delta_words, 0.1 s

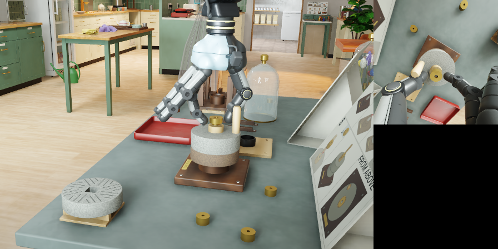R 70 248 873, 0 100 0, -97 0 -24, 36, tips 0 -31 175, 30 124 158, 0 29 178, -30 122 160. Camera 1190, 1 30 96, 100 -2 0

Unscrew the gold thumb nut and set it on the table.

R near 3 cw 18 open 1t500499500i500501499m500500500r500503497
